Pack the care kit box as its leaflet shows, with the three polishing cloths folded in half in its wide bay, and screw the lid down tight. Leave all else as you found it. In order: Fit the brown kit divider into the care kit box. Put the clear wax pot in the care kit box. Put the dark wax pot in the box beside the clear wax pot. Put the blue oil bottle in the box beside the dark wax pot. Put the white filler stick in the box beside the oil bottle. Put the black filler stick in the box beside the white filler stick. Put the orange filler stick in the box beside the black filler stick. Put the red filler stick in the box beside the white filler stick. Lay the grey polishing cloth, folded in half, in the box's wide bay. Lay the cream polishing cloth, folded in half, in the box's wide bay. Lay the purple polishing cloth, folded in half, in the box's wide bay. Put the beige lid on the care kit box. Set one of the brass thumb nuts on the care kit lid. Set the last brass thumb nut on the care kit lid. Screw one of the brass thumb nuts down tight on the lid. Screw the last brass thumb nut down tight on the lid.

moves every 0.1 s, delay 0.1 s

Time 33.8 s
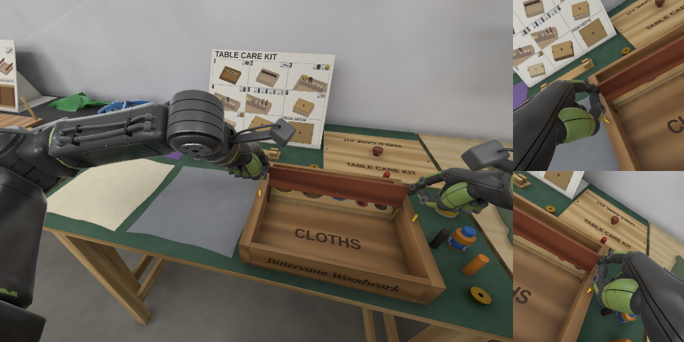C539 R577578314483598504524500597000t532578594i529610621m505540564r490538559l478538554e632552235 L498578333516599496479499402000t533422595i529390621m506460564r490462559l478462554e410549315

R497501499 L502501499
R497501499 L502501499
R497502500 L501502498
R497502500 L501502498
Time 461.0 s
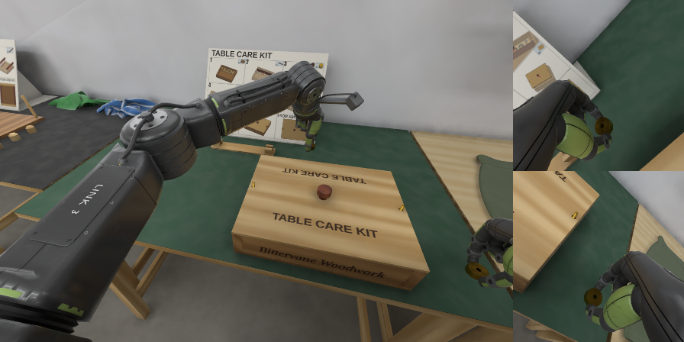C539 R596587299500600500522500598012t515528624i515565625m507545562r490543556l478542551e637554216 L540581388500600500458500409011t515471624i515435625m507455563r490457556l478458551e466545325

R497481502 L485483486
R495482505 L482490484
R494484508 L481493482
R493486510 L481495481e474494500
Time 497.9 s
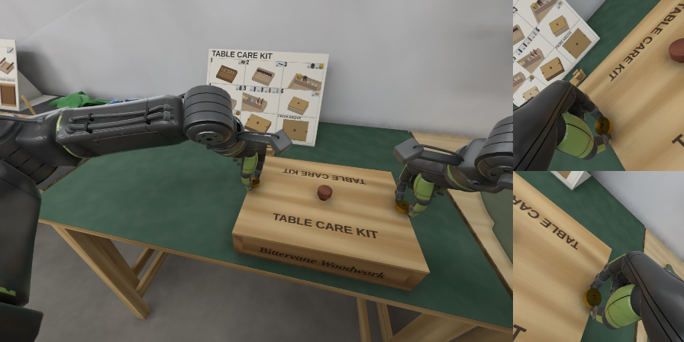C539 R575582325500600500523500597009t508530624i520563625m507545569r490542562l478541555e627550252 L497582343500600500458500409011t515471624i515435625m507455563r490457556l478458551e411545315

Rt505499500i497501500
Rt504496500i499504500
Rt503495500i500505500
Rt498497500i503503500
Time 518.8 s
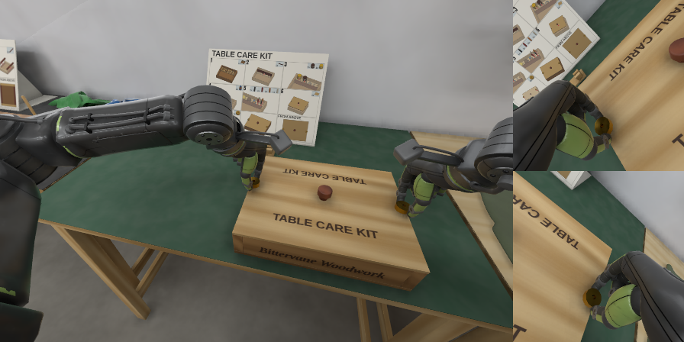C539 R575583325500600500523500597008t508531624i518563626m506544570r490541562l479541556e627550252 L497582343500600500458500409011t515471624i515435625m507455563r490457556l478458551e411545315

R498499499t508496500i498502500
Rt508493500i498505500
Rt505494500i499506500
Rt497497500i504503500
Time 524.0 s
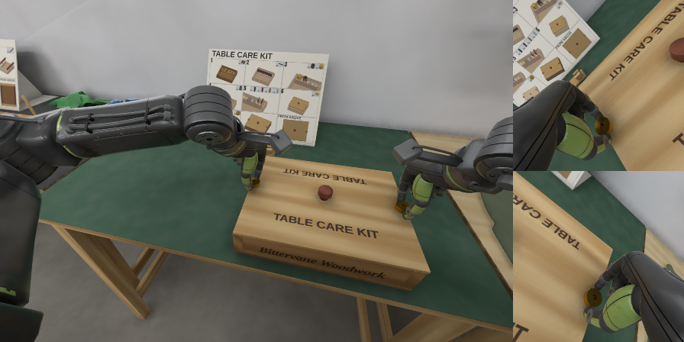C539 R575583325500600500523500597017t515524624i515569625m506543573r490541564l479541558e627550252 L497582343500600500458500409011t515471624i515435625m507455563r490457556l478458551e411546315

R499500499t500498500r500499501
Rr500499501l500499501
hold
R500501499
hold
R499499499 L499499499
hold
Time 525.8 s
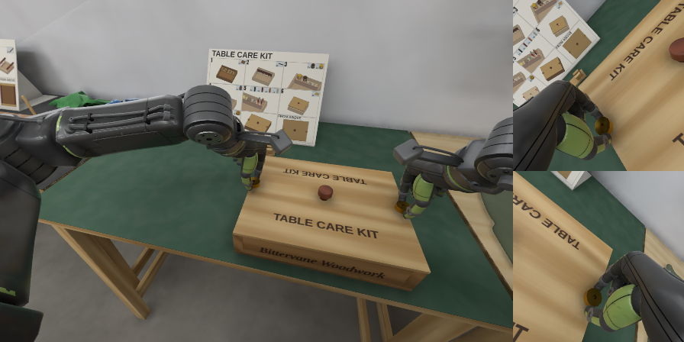C539 R575583325500600500523500597013t515526624i515565626m506543574r490540566l478539559e627550252 L497582343500600500458500409011t515471624i515435625m507455563r490457556l478458551e411545315

Rt500505499i501493498r500500499
R499501499t501511497i502489496m500500497r500500497l501500498
Rt501514496i502486495
Rm500500497r500500497l501501497
Rm500500497r500500497
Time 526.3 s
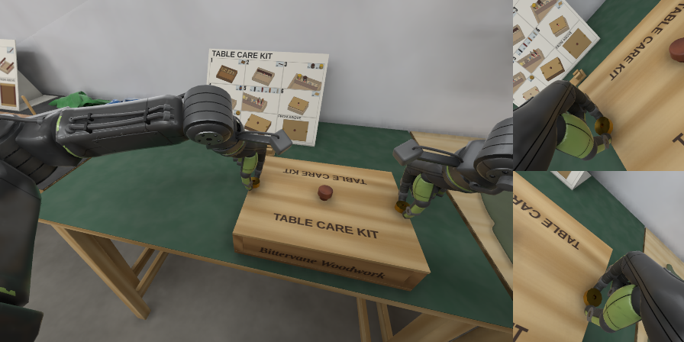C539 R575583325500600500523500597011t515527624i515563625m506544571r490540563l479539557e627551252 L497582343500600500458500409011t515471624i515435625m507455563r490457556l478458551e411545315

Rm500500497r500500497l501500498
Rm500500497r500500497l500500498
R499501499
Rm500500497r500500497l500500498
hold
Rt501513497m500500497r500501498l500501498
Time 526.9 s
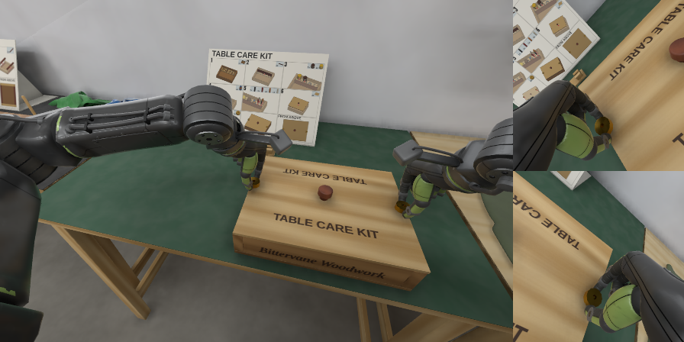C539 R575583325500600500523500597011t515527624i515563625m506544567r490540559l479540554e627551252 L497582343500600500458500409011t515471624i515435625m507455563r490457556l478458551e411545315

hold
Rm500501498r500501499l500501498
R499500499
Rm500501498r499501499l500501499
R499501499
hold
Rr500501499
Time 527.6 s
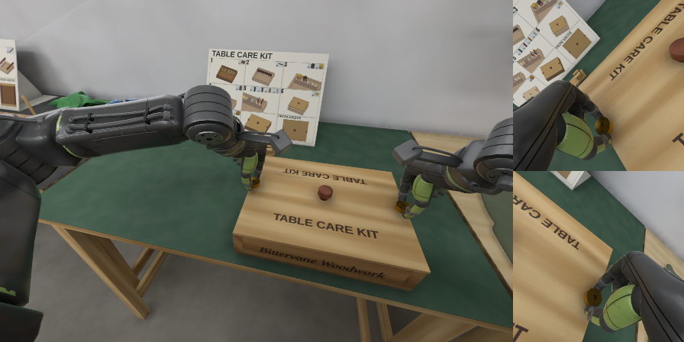C539 R575583325500600500523500597012t515527624i515563625m507545562r490542556l478542551e627551252 L497582343500600500458500409011t515471624i515435625m507455563r490457556l478458551e411545315

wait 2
R499501499500503500500
R499501499500510500500
R499500499499514500500
R499500499499515499500
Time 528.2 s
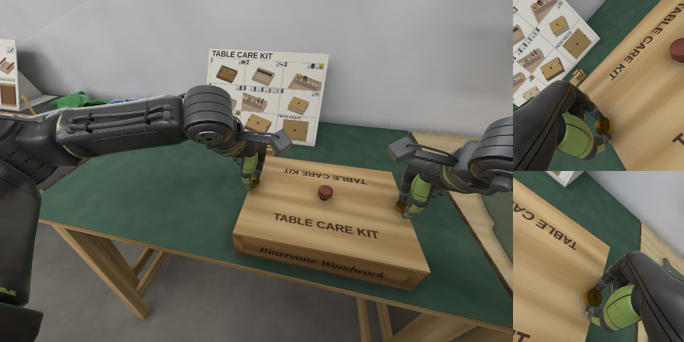C539 R575583325499600501532500595012t514527624i515563625m507545562r490542556l478542551e626550253 L497582343500600500458500409011t515471624i515435625m507455563r490457556l478458551e411545315

R500501499500516499500
R500501499500516500500
R500500499500514500500t506513497r500501500
R500500499500510499500
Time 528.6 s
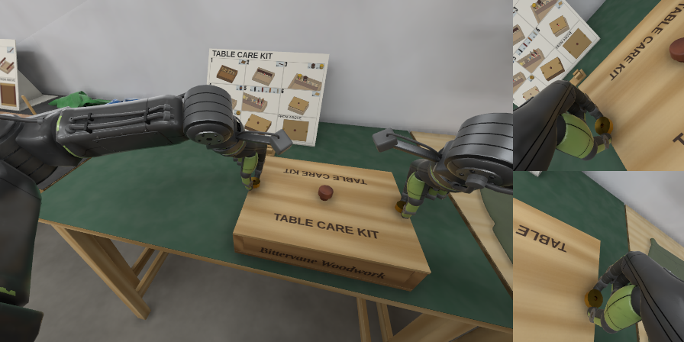C539 R575583325499600500552500585011t510527624i515562625m507545562r490542556l478542551e623549258 L497582343500600500458500409011t515471624i515435625m507455563r490457556l478458551e412545315

R500499499500500500500t509513497
hold
hold
Rt509514497i501489497
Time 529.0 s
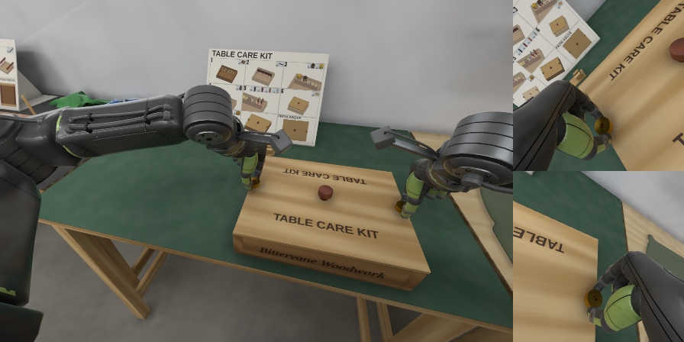C539 R574583325499600500554500584012t511527624i515562625m507545562r490543556l478542551e623549259 L497582343500600500458500409011t515471624i515435625m507455563r490457556l478458551e411545315

hold
R499499499500500500500
Rt505506499i501495499
Rt500499500i500500499
R500499499t500497500i500502500
Rt500496500i500504500
Ri500503500
Rt500499500
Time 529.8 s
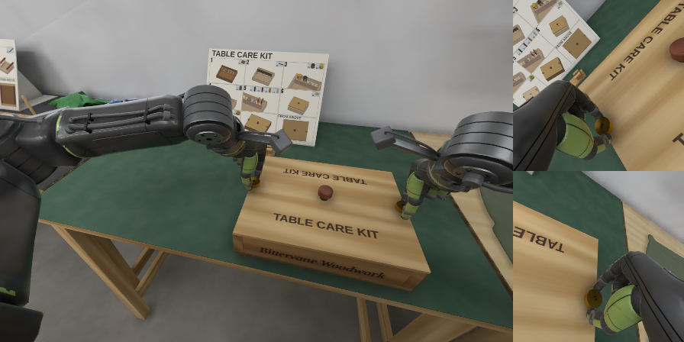C539 R575583325499600500554500584016t511524624i516565625m507545562r490543556l478542551e623549259 L497582343500600500458500409011t515471624i515435625m507455563r490457556l478458551e411545315

Ri500502500
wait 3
R499499499500499500500
hold
R499499499500499500500
Ri500499500
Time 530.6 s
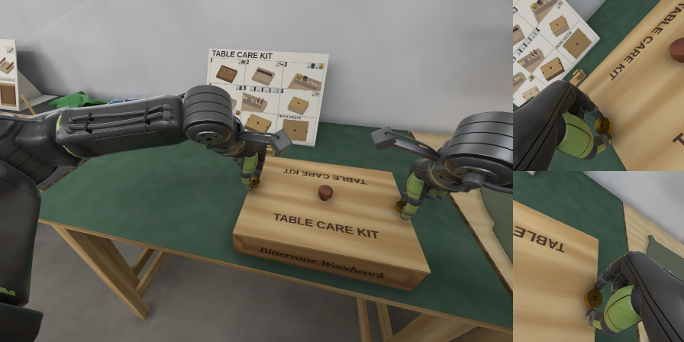C539 R574583325499600500553500585018t511523624i516568625m507545562r490543556l478542551e623549259 L497582343500600500458500409011t515471624i515435625m507455563r490457556l478458551e411545315

R500499499
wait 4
Ri499500500
hold
hold
Rt504505500i500497500m500499512r500497510l501497508
hold
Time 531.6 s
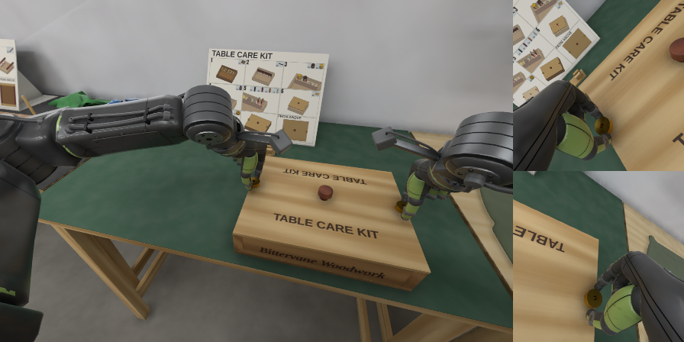C539 R575583325499600500553500585018t511523624i515567625m507545562r490543556l478542551e623549259 L497582343500600500458500409011t515471624i515435625m507455563r490457556l478458551e411545315

Rt503505500i500496500
Rt502499500i501496500
Rt501501500i501500500l500500501
R499500500t502506499i501495499m500500499r500500499
R499501499t502511498i501491497m500500497r500500497l500500498
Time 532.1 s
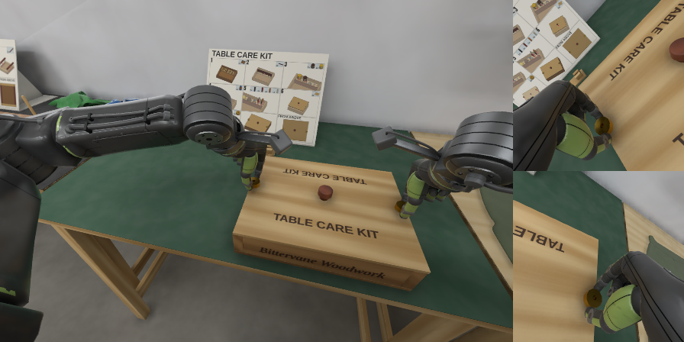C539 R575583325499600500553500585014t514525624i516565625m507544574r490540566l479539559e623549259 L497582343500600500458500409011t515471624i515435625m507455563r490457556l478458551e411545315

Rt502514497i501488497l501500497
Rm500500497r500500497
Rt502514497m500500497r500500497l501501497
Rm500500497
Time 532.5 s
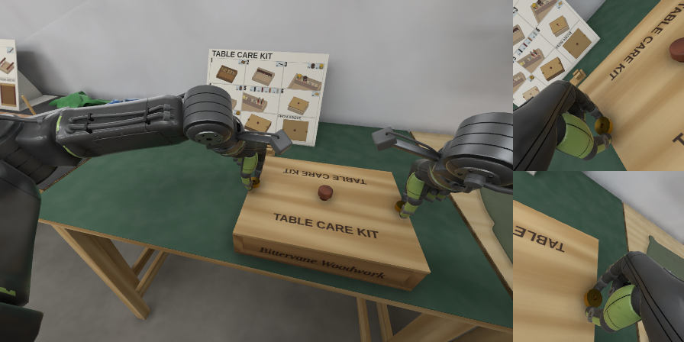C539 R575583325499600501553500585012t514527624i515563625m507544571r490540563l479539557e623549259 L497582343500600500458500409011t515471624i515435625m507455563r490457556l478458551e411545315

Rm500500497r500500497l500500498
Rm500500497r500500497l500500498
hold
Rm500500497r500501497l500501498
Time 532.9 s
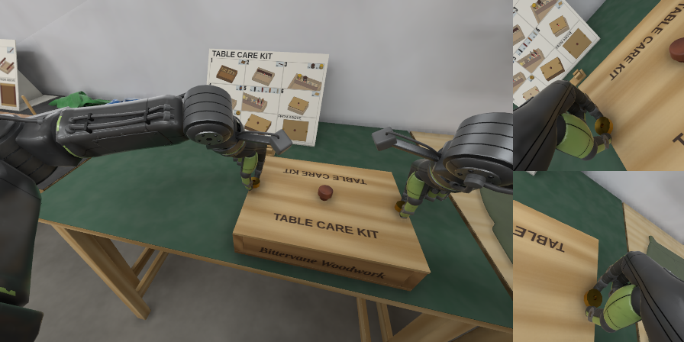C539 R575583325499600501553500585012t514527624i515563625m507544567r490540559l479540554e623549259 L497582343500600500458500409011t515471624i515435625m507455563r490457556l478458551e411545315

hold
Rm500500497l500501498
hold
Rm500501498r500501499l500501499
hold
hold
Rr499502499
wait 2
R500501500500501500500
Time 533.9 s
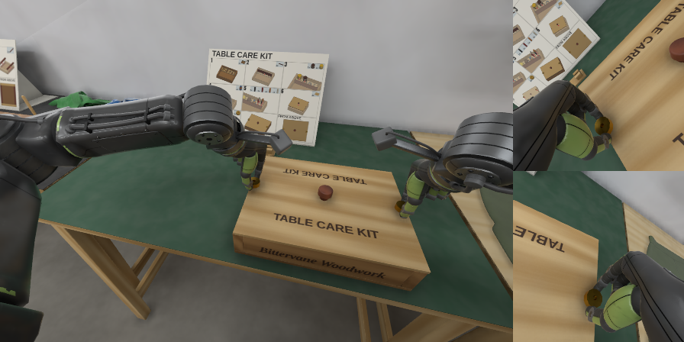C539 R575583325499600501553500585012t514527624i515563625m507545563r490543556l478542551e623549259 L497582343500600500458500409011t515471624i515435625m507455563r490457556l478458551e411545315

R500501500500505500500
R499501499500509500500
R499501499500510500500
R500501499500511500500
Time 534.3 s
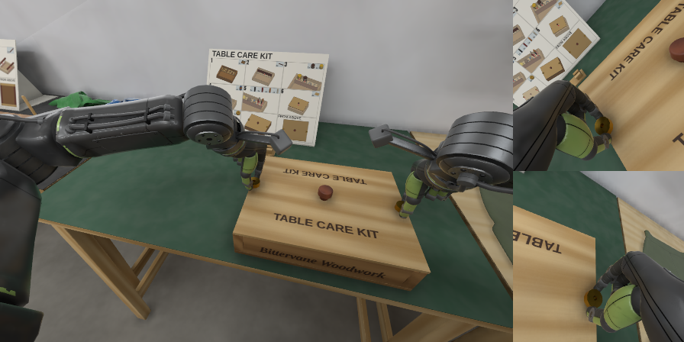C539 R575583325499600501560500580012t512527624i515563625m507545563r490543556l478542551e622549260 L497582343500600500458500409011t515471624i515435625m507455563r490457556l478458551e411545316

R500501499499511499500
R499500500499511499500
R499501500500511500500t506513497
R499501499500511500500
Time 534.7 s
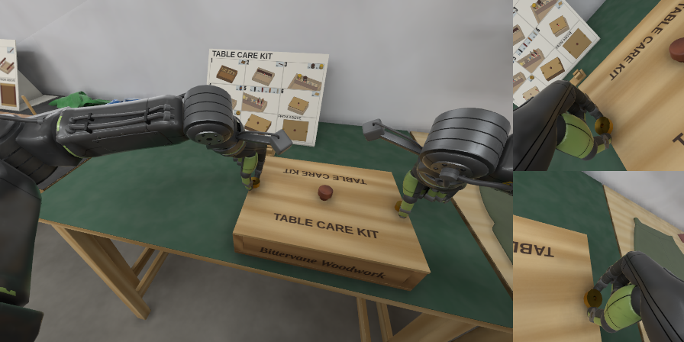C539 R575583325500600501572500569012t510527624i515563625m507545563r490543556l478542551e620548264 L497582343500600500458500409011t515471624i515435626m507455563r490457556l478458551e411545315

R499500499500511500500
R499500500500511500500
R499500499500511500500t509513497
R499500500500511500500
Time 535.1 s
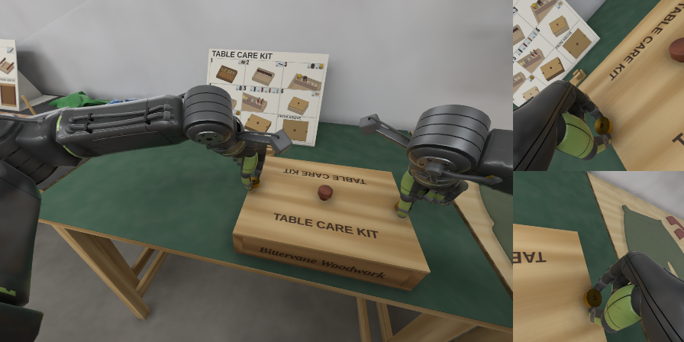C539 R575583324499600501582500557011t510528624i515562625m507545563r490543556l478542551e617548268 L497582343500600500458500409011t515471624i515435626m507455563r490457556l478458551e411545316

R499501500500508500500
R499500500500505499500
R500500499501504499500
R500500500501504500500
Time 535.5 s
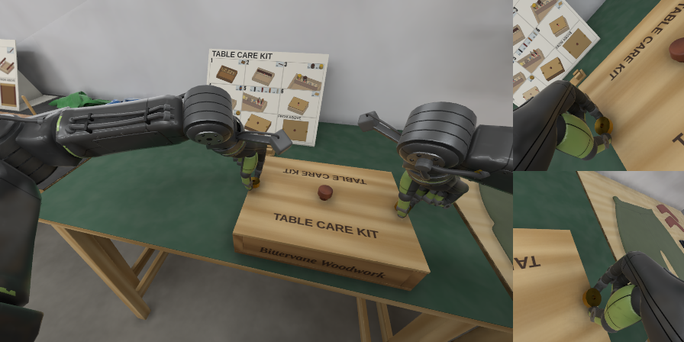C539 R575583324500600500587500549010t510528624i515562625m507545563r490543556l478542551e616547270 L497582343500600500458500409011t515471624i515435626m507455563r490457556l478458551e411545316

R499501500500504500500t510512497
R499500499500504500500
R499500499500504500500
R499500500500504500500t511512498
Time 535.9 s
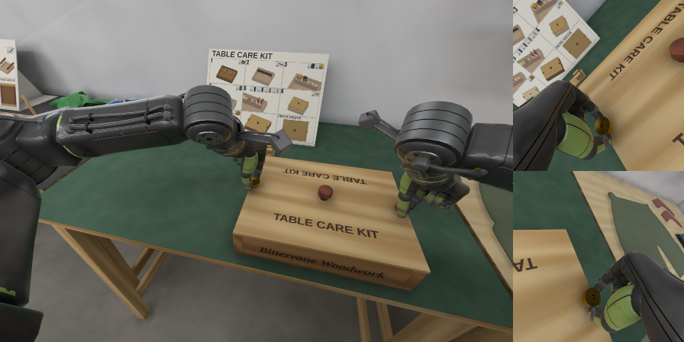C539 R575583324499600500590500544010t511529624i516562625m507545563r490543556l478542551e615545270 L497582343500600500458500409011t515471624i515435626m507455563r490457556l478458551e411546315

R499500500501504500500
R500501499501504500500
R500501500501505499500
R499500501500505499500t509511497
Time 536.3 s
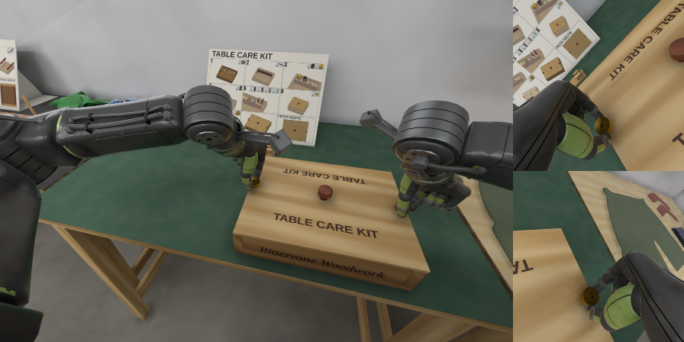C539 R575583323499600501592500539008t513530624i516561625m507545563r490543556l478542551e615543270 L497582343500600501458501409011t515471624i515435626m507455563r490457556l478458551e411546316

R499500500500504500500
R500500499501504500500i501493497
R500500500501504500500
R499500501500504500500
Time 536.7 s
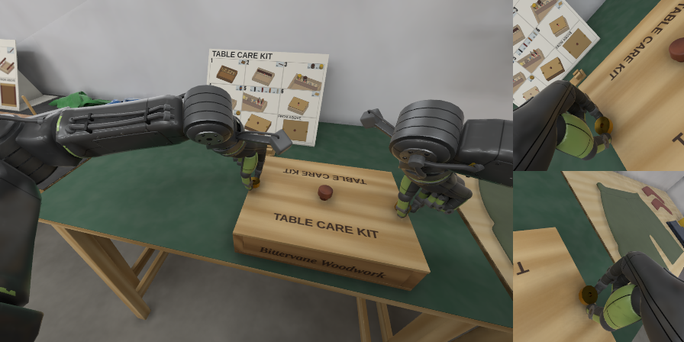C539 R575583322500600500594500533007t515530624i516559624m507545563r490543556l478542551e614540270 L497582343500600501458500409011t515471624i515435626m507455563r490457556l478458551e411546316

R499500499500504499500
R499500499501504499500
R499500500501507500500t506510497i501493498
R499500500501510500500t505510497
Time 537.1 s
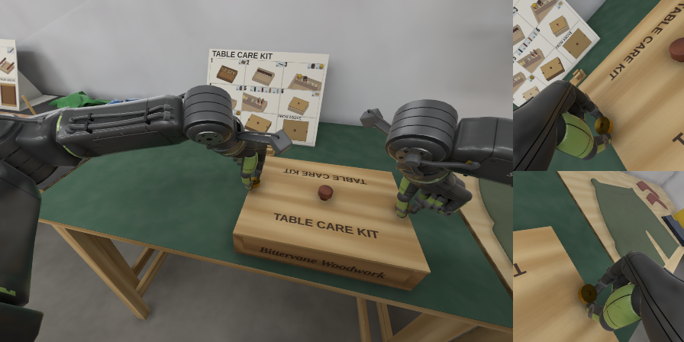C539 R575583321500600500596500528005t516532623i516559624m507545563r490543556l478542551e613538270 L497582343500600500458500409011t515471624i515435626m507455563r490457556l478458551e412545316

R499500500500511500500
R499500500500511500500i501493498
R499500500501511499500t500509498i501492498
R498500501501510499500i501492498
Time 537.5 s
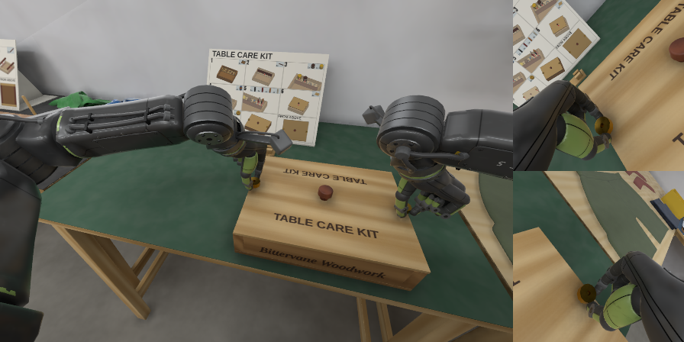C539 R575583321500600500599500512004t515533623i516558624m507545563r490543556l478542551e610534272 L497582343500600500458500409011t515471624i515435626m507455563r490457556l478458551e412545316

R499500501500507500500
Rt502508498i501491497
hold
Rt503507498
R499500501501503500500
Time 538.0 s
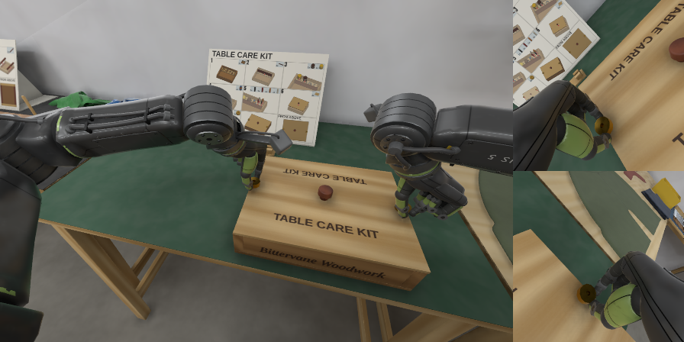C539 R575583321500600500600500504000t513537622i516556624m507545563r490543556l478542551e608532273 L497582343500600500458500409011t515471624i515435626m507455563r490457556l478458551e412545316

R497500500501515500500i501492498
R495500501500528499500
R494500502500533499500
R494500503501533500500t503505499i501492497
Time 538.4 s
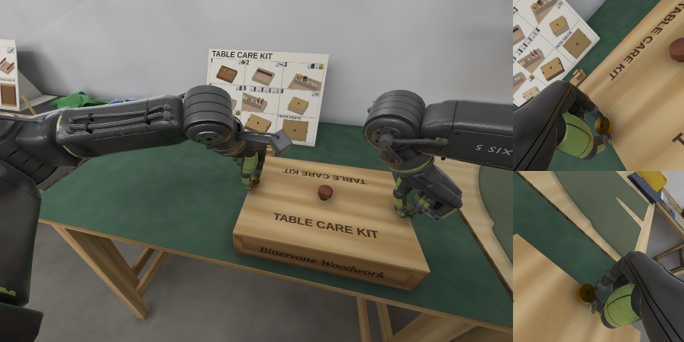C539 R574584321500600500598500482000t513540621i516555624m507545563r490543556l478542551e604528275 L497582343500600501458500409011t515471624i515435626m507455563r490457556l478458551e411546316

R494500503501533500500t504501501i501494498
R494501504500534500500t505500501i501494498m499500502r500499501l501500501
R501499500500490500500t505500501i501494499r500499502
R503499499t505501500i501492498
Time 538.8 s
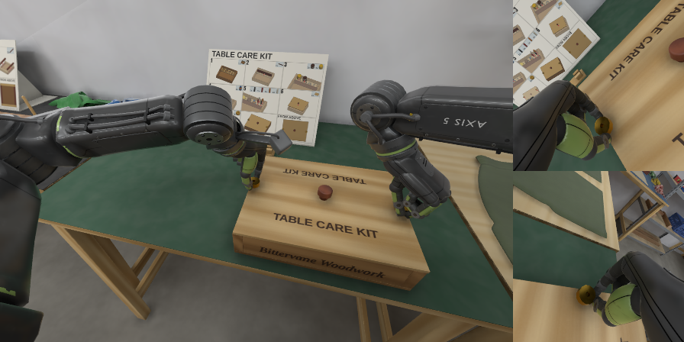C539 R572583321501600500577499436000t511543621i516556624m507545563r490543556l478542551e595524280 L497582343500600501458501409011t515471624i515435626m507455563r490457556l478458551e411546316

Rt505503499i502491497
Rt504506498i502490496m500500499r500501499
Rl500500499
R500499500500500500500t504505499i501492497
Rt503497501i500500499m500499503r500499502l500500501
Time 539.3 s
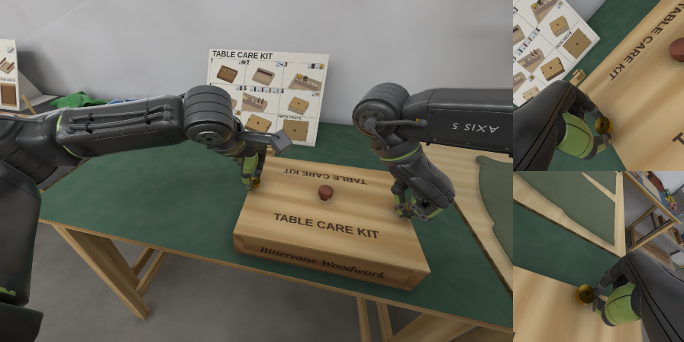C539 R573583320501600500589499455000t512542622i517553624m506545564r490543557l478542552e598523277 L498582343500600500458500409011t515471624i515435626m507455563r490457556l478458551e412546316

Rt503486502i499511501m500499504r500498507l501498506
Rt502482503i498517502m500499506r500496507l501498507
Rt503482502i498516501r500499507
Rt502486502i499509501r500499503l500499503
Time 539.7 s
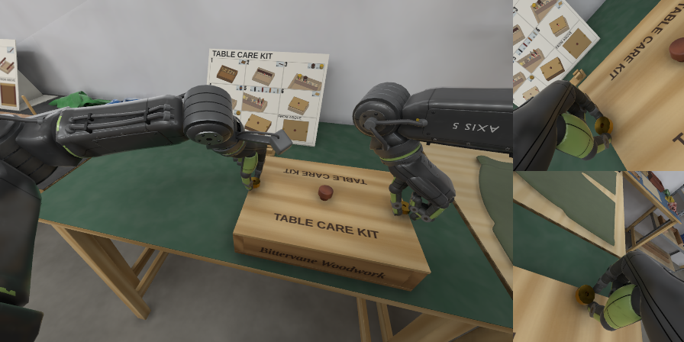C539 R573583320501600500589499455009t514531623i516565625m506544568r490540563l479540557e598523277 L497582343500600500458500409011t515471624i515435626m507455563r490457556l478458551e412545315

Rt502488501i500502500m500500502l500500502
Rm500500502r500500501
Rm500500502
Rm500500502
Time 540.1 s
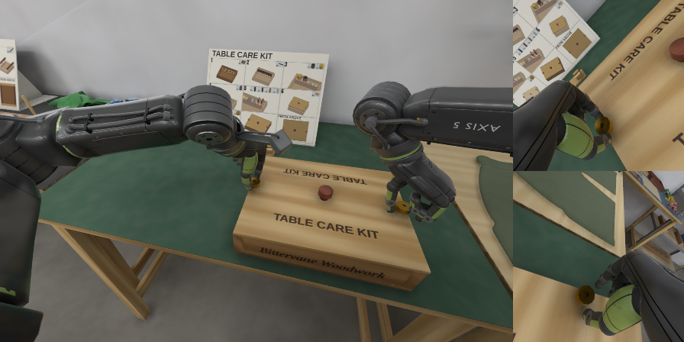C539 R573583320501600500589499455021t516521624i515571626m506544571r490540566l479539560e598522277 L497582343500600500458500409011t515471624i515435626m507455563r490457556l478458551e411545315

Rt500497500m500500502
Rt500498500m500500502
Rt500499500m500500502
Rt499500501
hold
R499499499t499501501e497495499
Rt499501500e496495500
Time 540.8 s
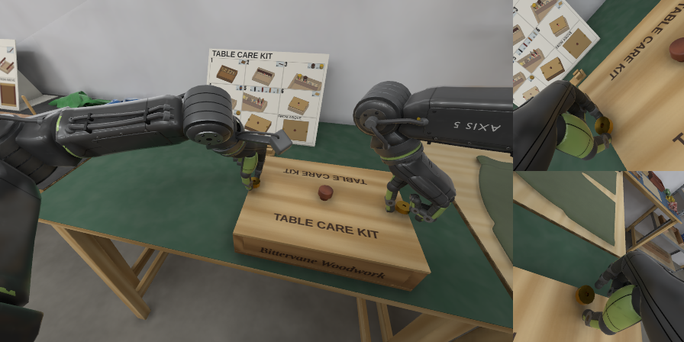C539 R573583320501600500589499455021t516520625i515570626m506543574r490540566l479539560e598522277 L497582343500600500458500409011t515471624i515435626m507455563r490457556l478458551e412545315

Rt499502500
hold
Rt499502500
R501500499500499500500t499503499
R502500501500490500500
